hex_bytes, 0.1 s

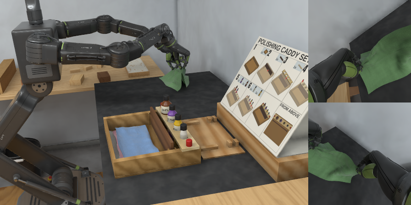R 117 470 1580, -3 100 6, 97 1 24, 0, tips 16 47 123, 16 61 125, 6 45 63, -10 43 56, -22 42 51. L 83 528 1763, 1 100 -5, -97 -1 -25, 0, tips 16 -46 121, 16 -62 123, 7 -45 63, -10 -43 56, -22 -42 51. Base. Camera 591, -2 39 92, 100 5 0

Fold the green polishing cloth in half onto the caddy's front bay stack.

7FE8037F4800800800FFE8008008008008008008008008008008008008008008007F780B7CF800800800FFF800800800800800800800800800800800800800800800800800800
